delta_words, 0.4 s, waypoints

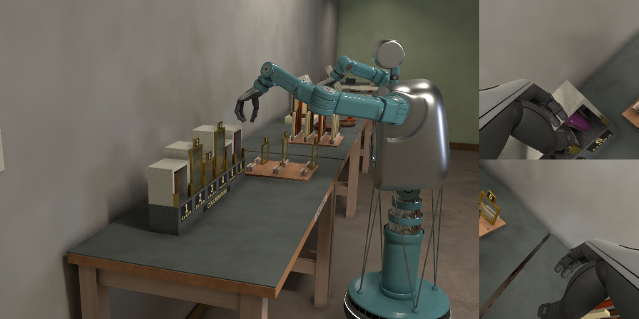R 421 348 2556, 0 100 0, -95 0 32, 56, tips 14 11 124, 21 82 126, 4 82 126. L 38 347 2047, 1 100 0, 93 -1 -36, 20, tips 15 -29 125, 21 -64 125, 4 -64 125. Base. Camera 612, 0 25 97, 100 -1 0

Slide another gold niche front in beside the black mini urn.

R right 0 open 1t500500500i500500500m500501500 L right 42 down 46 away 135 cw 1 close 1t500500500i500500500m500501500 B500500500
